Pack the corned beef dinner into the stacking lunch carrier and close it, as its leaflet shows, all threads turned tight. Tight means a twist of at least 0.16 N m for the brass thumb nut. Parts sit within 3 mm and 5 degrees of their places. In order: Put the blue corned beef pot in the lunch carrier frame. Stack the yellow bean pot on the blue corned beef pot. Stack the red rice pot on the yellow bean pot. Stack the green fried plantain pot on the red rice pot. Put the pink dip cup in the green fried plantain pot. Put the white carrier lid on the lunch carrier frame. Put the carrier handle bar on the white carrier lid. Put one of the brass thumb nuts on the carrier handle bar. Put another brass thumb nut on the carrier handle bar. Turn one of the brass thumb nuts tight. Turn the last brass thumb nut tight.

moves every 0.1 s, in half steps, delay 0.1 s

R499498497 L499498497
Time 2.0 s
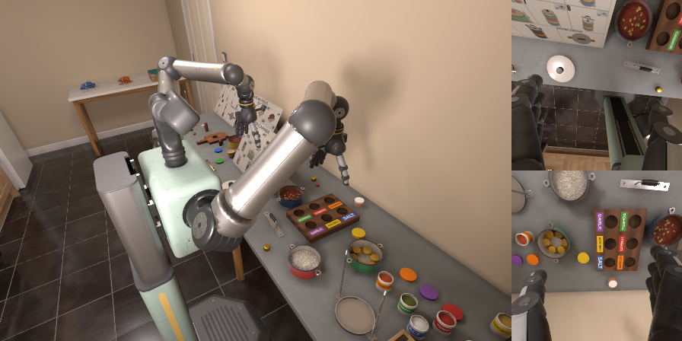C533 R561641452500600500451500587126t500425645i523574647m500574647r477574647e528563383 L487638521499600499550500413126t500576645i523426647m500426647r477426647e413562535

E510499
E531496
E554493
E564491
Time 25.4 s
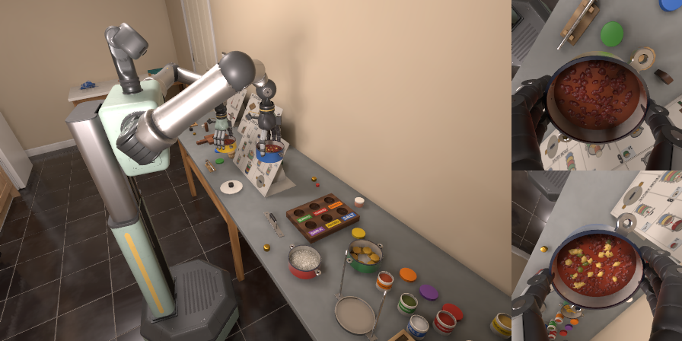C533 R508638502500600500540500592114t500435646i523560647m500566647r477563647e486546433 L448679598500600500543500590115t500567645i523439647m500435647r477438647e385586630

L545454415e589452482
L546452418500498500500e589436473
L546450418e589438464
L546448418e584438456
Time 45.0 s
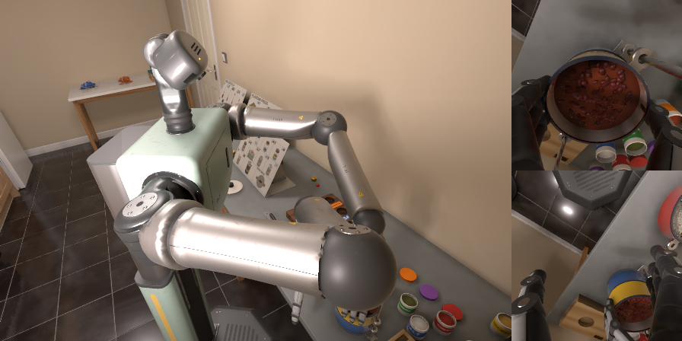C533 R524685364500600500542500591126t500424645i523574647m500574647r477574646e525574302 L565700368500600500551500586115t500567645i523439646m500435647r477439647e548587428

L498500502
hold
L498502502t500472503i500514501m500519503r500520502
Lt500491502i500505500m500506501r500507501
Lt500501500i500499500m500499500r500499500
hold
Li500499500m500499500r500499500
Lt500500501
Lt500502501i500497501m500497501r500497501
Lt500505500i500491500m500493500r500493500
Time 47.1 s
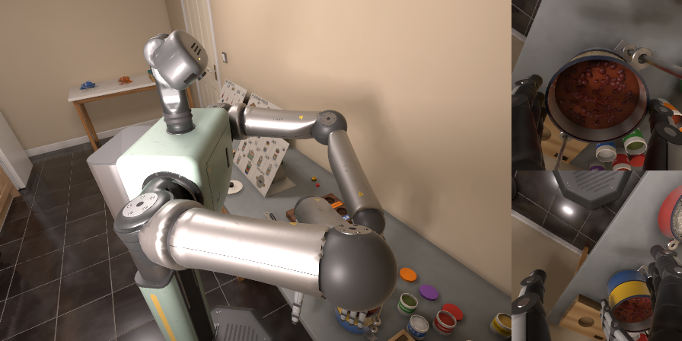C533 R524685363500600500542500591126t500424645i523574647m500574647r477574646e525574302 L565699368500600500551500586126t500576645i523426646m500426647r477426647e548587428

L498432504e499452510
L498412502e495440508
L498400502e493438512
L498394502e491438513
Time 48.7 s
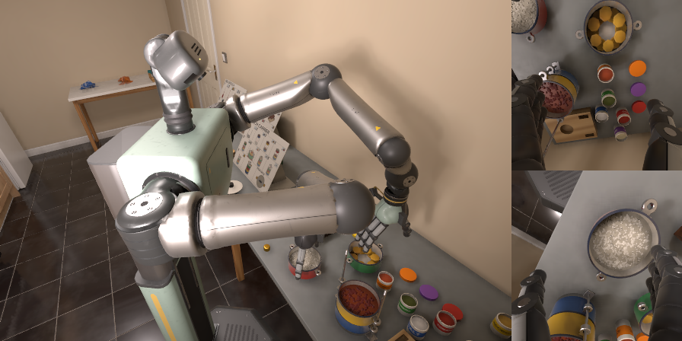C533 R532697406499600499542501591126t500424645i523574647m500574647r477574646e536585343 L590668397500600500599500515126t500576645i523426646m500426647r477426647e548561450

R502514552 L503566566500568498500e514550549
R498506524 L500564560500566498500e513556545
R498500506 L496562556502562500500e509554543
L495550546502550500500e506544531
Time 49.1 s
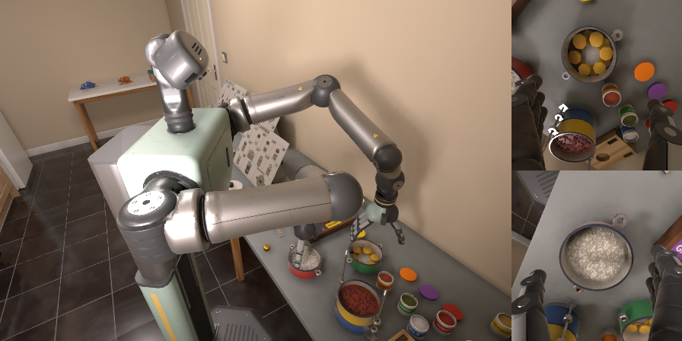C533 R533699416500600499542501591126t500424645i523574647m500574647r477574646e535589354 L590685414499600500592501460126t500576645i523426646m500426647r477426647e551574464

L496534532500536498500
L497516516500520498500
hold
hold
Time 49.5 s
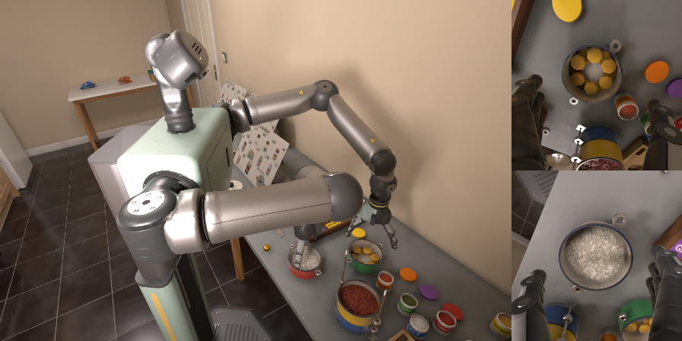C533 R533700416500600500542500591126t500424645i523574647m500574647r477574646e535589354 L590690418500600500583500444126t500576645i523426646m500426647r477426647e551577468

hold
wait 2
R498498498 L498498498
R498498496 L498498496
L496498496
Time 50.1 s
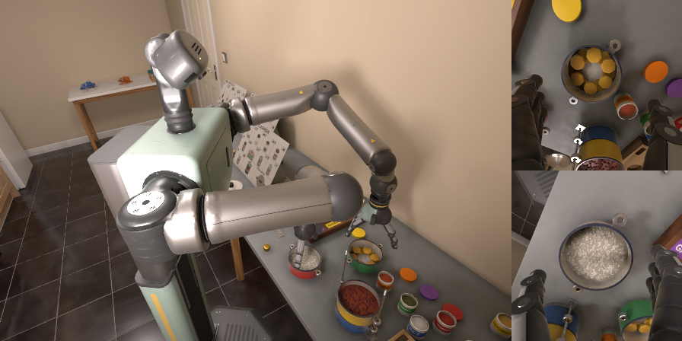C533 R534699416500600500542500591126t500424645i523574647m500574647r477574646e535589354 L591690418500600500583500445126t500576645i523426646m500426647r477426647e551577467

hold
hold
hold
R500512498500498500500
R500528496500496500500
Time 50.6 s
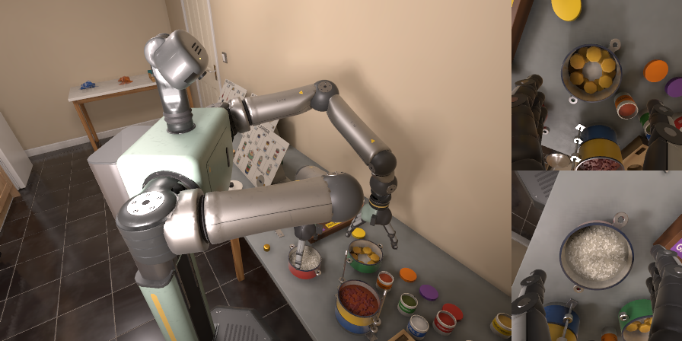C533 R534700416500600500542500591126t500424645i523574647m500574647r477574646e535590354 L590690418500600500583500445126t500576645i523426646m500426647r477426647e551577467

R500538496500496500500e498536496
R498542496e498554494
R498538498
R498530498
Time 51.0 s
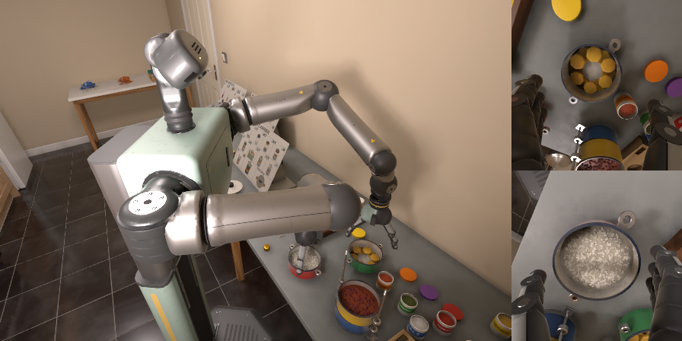C533 R534709415499600499540501592126t500424645i523574647m500574647r477574646e534599353 L590690418500600500583500445126t500576645i523426646m500426647r477426647e551577467

R498514500
hold
hold
hold
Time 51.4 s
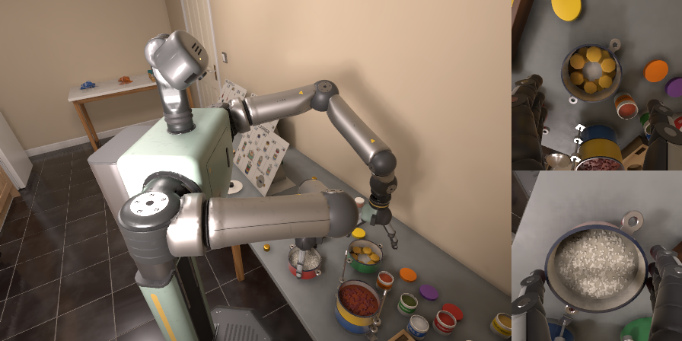C533 R534711415500600499539501592126t500424645i523574647m500574647r477573647e534600354 L590690418500600500583500445126t500576645i523426646m500426647r477426647e551577467

Rt500504500i500497500m500497500r500496500
R498500498t500505500i500495500m500495500r500495500
Rt500505500m500495500r500495500
Rt500504500i500496500m500496500r500495500
Rt500504500i500496500m500496500r500495500
Ri500496500m500496500r500495500
Rt500498500i500496500m500501500r500496500
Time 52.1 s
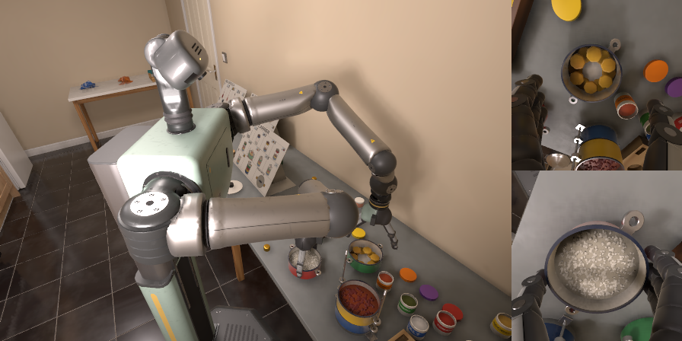C533 R534712415500600500540501592121t500430645i523564647m500568646r477563647e534600354 L590690418500600500583500445126t500576645i523426646m500426647r477426647e551577467

Ri500496500r500496500
Rr500501500
Rt500508502m500496501r500497501
Rt500524504i500492502m500488503r500490502
Rt500538503i500483502m500481503r500481502
Rt500540502i500480503m500479503r500479502
Rt500539501i500478502m500477503r500477502
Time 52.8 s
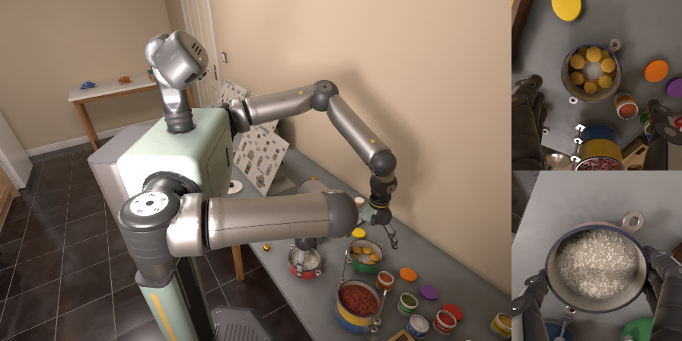C533 R534712415500600500540501592115t500434646i523562647m500566647r477562647e534600354 L590690417500600500583500445126t500576645i523426646m500426647r477426647e551577467

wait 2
R498486498t500538501 L498520498
R498470498 L498542498e506544494
R498448498 L498550498e506554496
R498426498 L498546498
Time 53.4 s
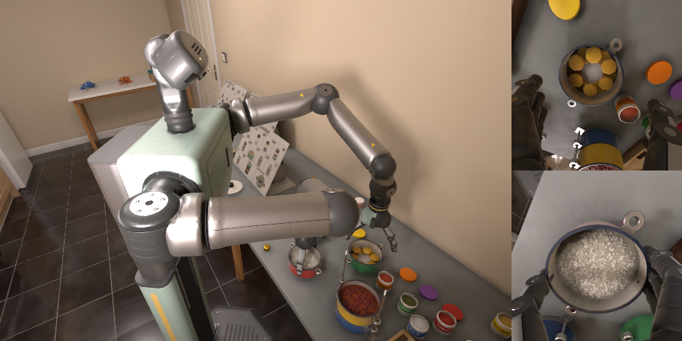C533 R534709415500600500539501592115t500434646i523562647m500566647r477562647e534598353 L590694417500600500583500445126t500576645i523426646m500426647r477426647e552581467

R498408494500502500500 L496526498
R501394490500504500500 L496506498
R503394482500508500500e500428470
R506392478500510500500e494408469
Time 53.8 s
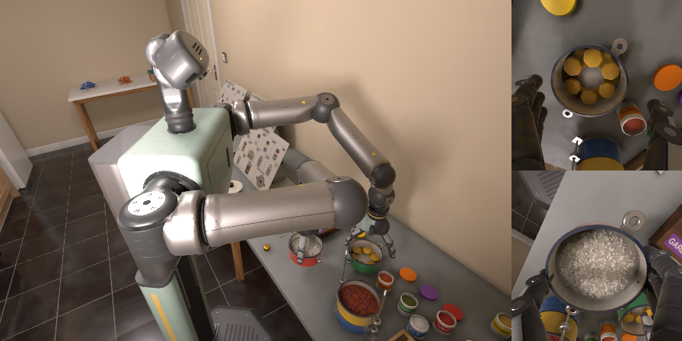C533 R534691414500600500541500591115t500434646i523562647m500566647r477562647e535587348 L591701417500600500583500445126t500576645i523426646m500426647r477426647e552587466

R506396472500512500500e488410467
R510396467500514500500e481410462
R517398461498516502500e477412460
R521404455500516502500e475428454
